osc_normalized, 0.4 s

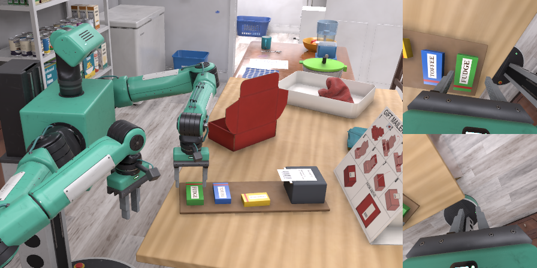R 329 -400 163, 0 0 -100, -44 -90 0, 28. L 452 -93 67, 0 0 -100, -99 -13 0, 76. Base. Camera 584 -1359 838, -7 90 -42, 100 8 1

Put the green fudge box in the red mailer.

[0.000, 0.000, 0.000, 0.000, 0.000, 0.000, 0.50, 0.061, 0.073, -0.163, 0.000, 0.000, 0.000, -0.38, 0.000, 0.000, 0.000]
